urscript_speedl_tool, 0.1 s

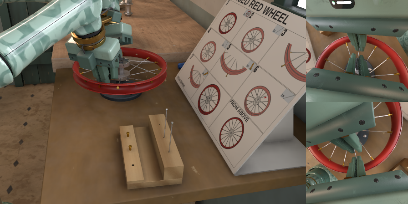R -110 331 668, 12 94 32, 94 0 -35, 3. L -96 329 701, 8 88 -48, -88 29 39, 10. Base. Camera 406, 2 50 87, 100 -3 0

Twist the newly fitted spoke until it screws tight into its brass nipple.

speedl(in_tool([0.000, 0.000, 0.000, 0.00, 0.00, 0.00]), a=5) # right
rq_move(255) # right
speedl(in_tool([0.002, 0.008, -0.004, -1.74, -0.02, -1.29]), a=5) # left
rq_move(231) # left
set_base([0.000, 0.000, 0.00])
